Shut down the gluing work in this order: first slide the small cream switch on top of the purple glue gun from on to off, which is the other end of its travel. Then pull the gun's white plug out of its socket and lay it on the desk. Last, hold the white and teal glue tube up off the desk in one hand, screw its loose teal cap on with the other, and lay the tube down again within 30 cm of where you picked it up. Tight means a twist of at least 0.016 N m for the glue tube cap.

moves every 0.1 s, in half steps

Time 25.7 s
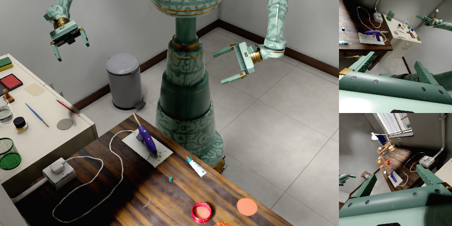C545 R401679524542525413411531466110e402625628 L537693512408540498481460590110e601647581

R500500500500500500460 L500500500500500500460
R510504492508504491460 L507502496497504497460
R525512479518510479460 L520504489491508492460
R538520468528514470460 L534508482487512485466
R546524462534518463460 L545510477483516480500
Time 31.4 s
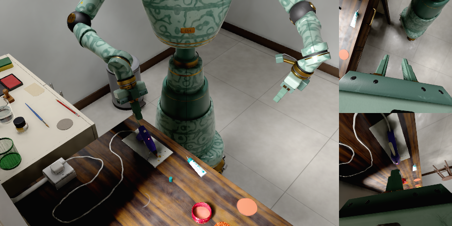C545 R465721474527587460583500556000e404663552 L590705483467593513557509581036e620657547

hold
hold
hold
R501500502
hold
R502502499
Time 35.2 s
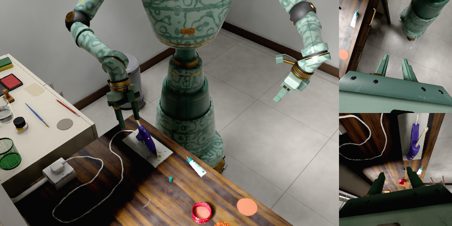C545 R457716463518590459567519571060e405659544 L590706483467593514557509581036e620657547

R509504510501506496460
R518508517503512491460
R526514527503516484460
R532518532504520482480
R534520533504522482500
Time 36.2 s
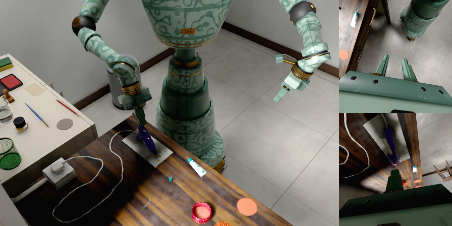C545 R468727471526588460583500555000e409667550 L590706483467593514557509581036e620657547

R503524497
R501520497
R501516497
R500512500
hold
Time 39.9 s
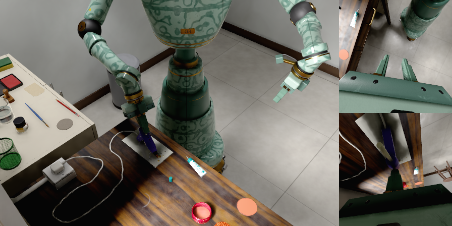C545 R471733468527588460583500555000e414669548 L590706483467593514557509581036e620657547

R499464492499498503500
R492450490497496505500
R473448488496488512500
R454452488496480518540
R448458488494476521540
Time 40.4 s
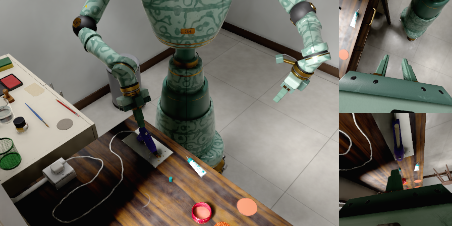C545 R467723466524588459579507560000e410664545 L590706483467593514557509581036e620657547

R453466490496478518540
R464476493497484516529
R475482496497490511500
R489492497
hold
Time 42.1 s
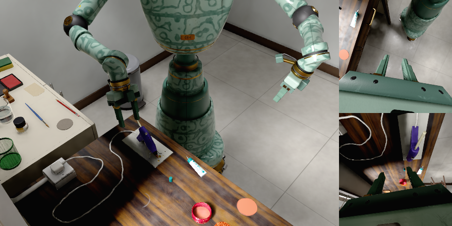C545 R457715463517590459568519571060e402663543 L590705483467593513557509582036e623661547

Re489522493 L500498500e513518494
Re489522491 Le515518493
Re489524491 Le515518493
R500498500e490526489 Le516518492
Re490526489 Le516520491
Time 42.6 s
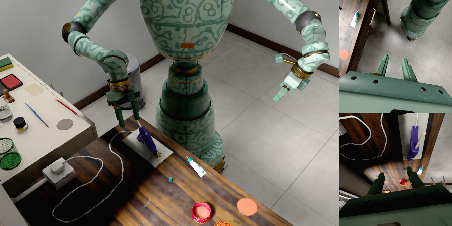C545 R457715463517590459568519571060e400669540 L590705483467593513557509582036e627666545

R500498500e489526487 Le516518491
Re489526487 Le516518491
Re489526487 Le516518491
Re489526487 L498496501e513518489
Re491524486 Le513518489
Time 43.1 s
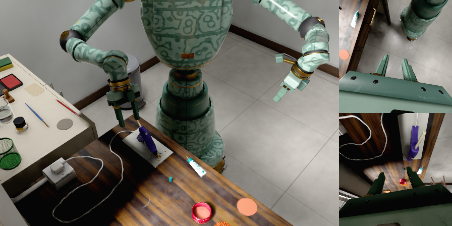C545 R457715463517590459568519571060e397676537 L590705483467593513557509582036e631671543

Re491524486 Le513518489
Re491524484 L501500502e514516491
Re491524484 Le513516489
Re492524484 Le511518490
Re492524484 Le511518490
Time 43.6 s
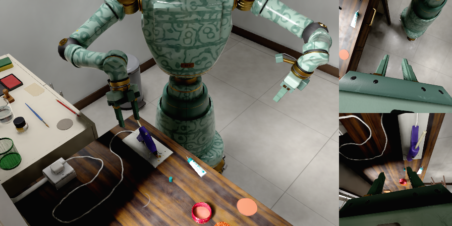C545 R457715464517590459568519571060e395683533 L590705483467593513557508582036e635676540

Re492524484 Le511516488
R500500500e492522482 Le511518488
Re494522481 L498500501e509518489
Re494522481 Le509518489
Re494522481 Le509518489
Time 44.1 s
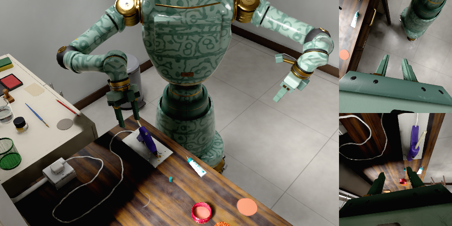C545 R457715463517590459568519571060e393689528 L590705483467593513557509582036e637680537

R500500500e494520481 L501500502e509518489
Re495516485 Le508514491
Re496514489 Le504512492
Re497512491 L499500503e504510492
Re497510491 Le503508495
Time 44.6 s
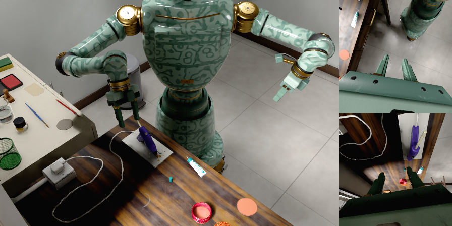C545 R457715463517590459568519571060e392693524 L590705483467593513557509582036e639684535

R502502499e497508492 L500502500e503508495
Re498506494 Le501506496
R501502502
hold
hold
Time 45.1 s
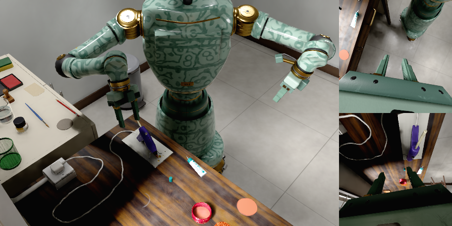C545 R457715463517590459568519571060e392694522 L590705483467593513557508582036e639685534

hold
R477504493499486511500
R453508484499474522500
R436512479499464530500
R429512475499460536500
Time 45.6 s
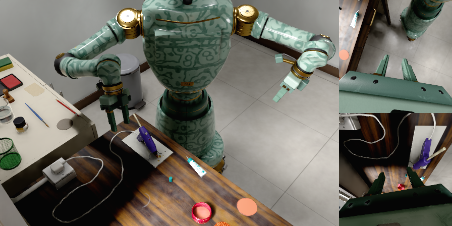C545 R447718460510592462548529583060e390694524 L590705483467593513557508582036e639685534

R426512474499458536500
R424512475499458536500
R424512475500458538500
R424512475500456538500e496514508
R426512474502456537500
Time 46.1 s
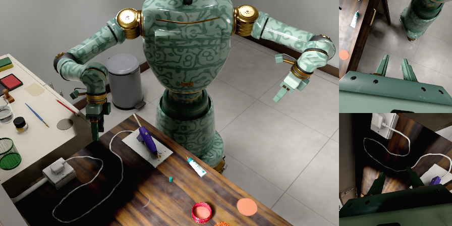C545 R429720453496592462506538592060e389695527 L590705483467593513557508582036e639685534

R425512472506456536500
R426508474509458535500
R427510476512458536500
R426510474512458536500
R426510474512458536500
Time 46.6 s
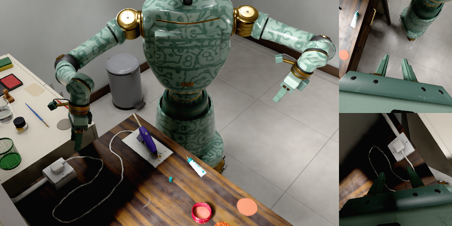C545 R407724445479591465455523586060e389697526 L590705483467593514557508582036e639685534

R426510474512458536500
R429512475511460534500
R442522479509466528500
R457532485507476521500
R478536490504486511500
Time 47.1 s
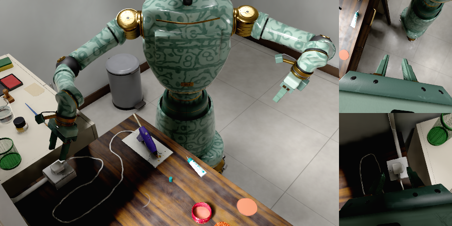C545 R392730439466587465429501570060e390699526 L590705483467593514557508582036e639685534

R492534496
R500520500499498503500
R501506502
hold
hold
hold
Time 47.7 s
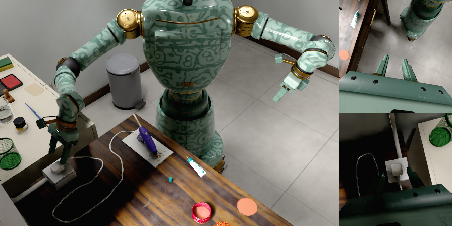C545 R392734439466587464427500569060e390700527 L590705483467593514557508582036e639685534

R496522501
R494544500
R491552497
R490548495
R489538493
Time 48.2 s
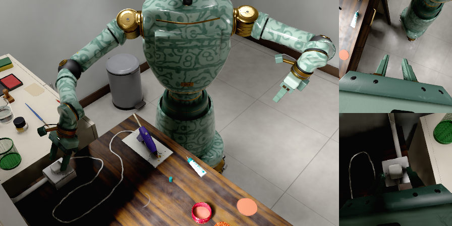C545 R390744438466587464428500569060e391704528 L590706483467593514557508582036e639685534

R489528493
R494516496
hold
hold
R500502500500500500460
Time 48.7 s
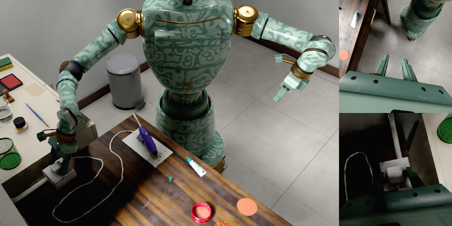C545 R388748437466587464428500569060e392705527 L590705483467593514557508582036e639685534

R500502500500500500460
R500500500500500500460
R500500500502500499490
R500498500502500499490
R500488500500500500490
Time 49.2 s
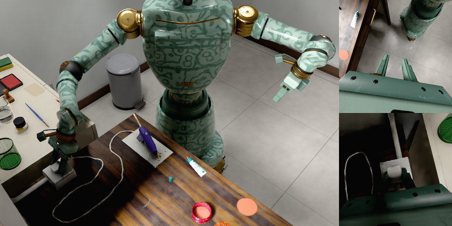C545 R388748437466587464428500569035e392705527 L590706483467593514557508582036e639685534

R500474500
R500460500
R505444503500500500500
R532436515501500497500
R565434531506500494500
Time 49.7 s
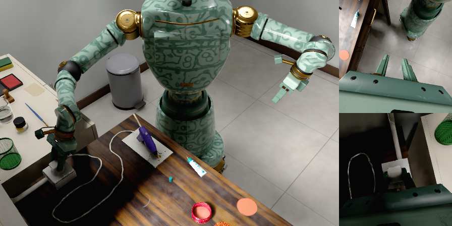C545 R390741438467588465428500569035e391702527 L590705482467593514557508582036e639685533

R590482544515500487500
R594506543518500484500
R584530538515500487500
R565550531511500490500 L501498502
R536560520
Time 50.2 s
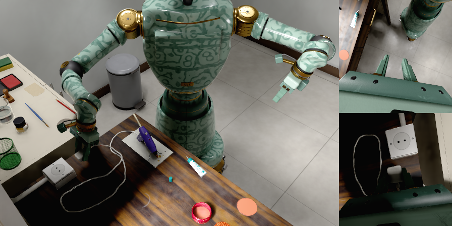C545 R412744448477594476428500569035e393704525 L590706483467593514557508582036e639685533

R513556508
R501542504
R499528503
R500514500
hold
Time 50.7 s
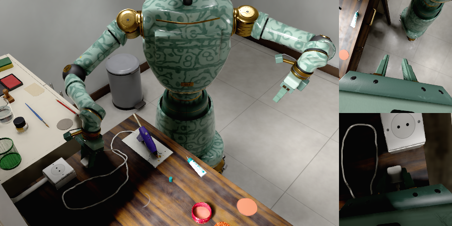C545 R413754449478595477428500569035e394708526 L590705483467593513557508582036e639685534

hold
hold
R501502502500500500525
hold
hold
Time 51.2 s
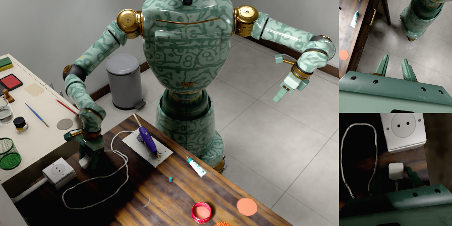C545 R413755449478595477428500569060e394709526 L590706483467593514557508582036e639685534

hold
R500484500 L489504497500502500500
R502460499 L468512487500504500500e486498477
R517444494501500497500 L446522476502506499500e477492463
R542440488506500494500 L426528468502508499500e467490450
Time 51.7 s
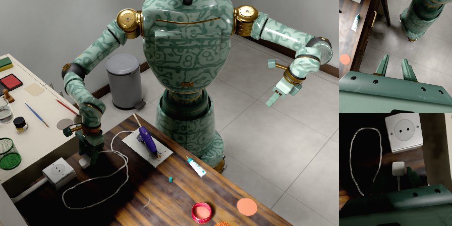C545 R415748448478595477428500569060e394706525 L584708480468593515559508580036e637685529

R570452481510500491500 L417534460501510497500
R590468474511500490500 L413536459499510498500
R601478473513500487472 L413536459499510498500
R605480474513500487500 L413536459502508499500
R603482474513500487500 L411534460502508499500
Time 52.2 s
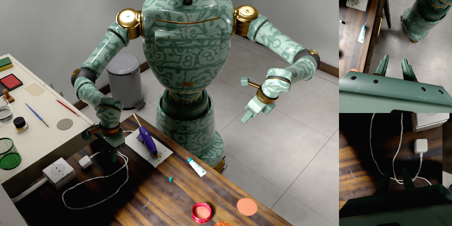C545 R441739441489599489428500569032e408701510 L560719468471594520567504574036e621688513

R603482472513502487500 L411536460499510498500e417526447
R599482474513502487500 L411536460499510498500e410528452
R593482476511500488500 L413536461502510499500
R576486481509500489500 L413534461502508499500
R555488488506500492500 L411536460499508498500
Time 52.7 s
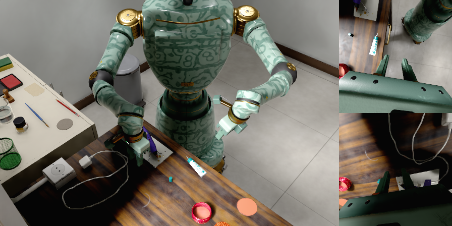C545 R463735436499600499428499570032e429696498 L539727458475594524573502569036e598692500

R531492492 L411536460499510498500
L411536460499510498500
L420540463500508500500
R499498503 L436548471500506500500
R501498502 L458550482499504498500
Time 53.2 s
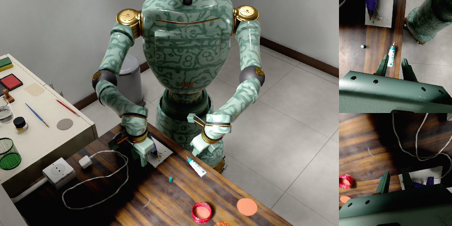C545 R467734434500600500428500570032e432694496 L517739448478594528578500562036e568692495

L479544494
L494530500498500501500
hold
hold
L500498500
hold
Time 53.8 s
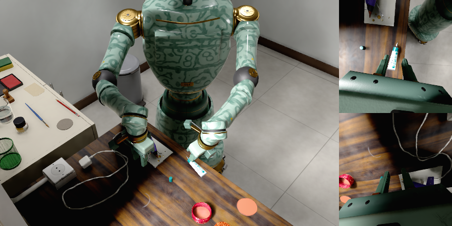C545 R467734434500600500428500570032e432694496 L515744447479594527579500562036e562693496

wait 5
R501498502 L501498502
hold
hold
L493516511
L487532517
L485544520
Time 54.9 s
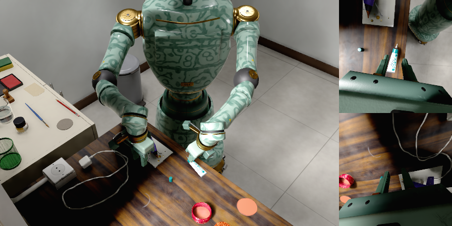C545 R467734435500600500428500570032e432695496 L514748449479594527578500562036e563696497

L485544518
L489540516
L491530511
L496524508
L496522506
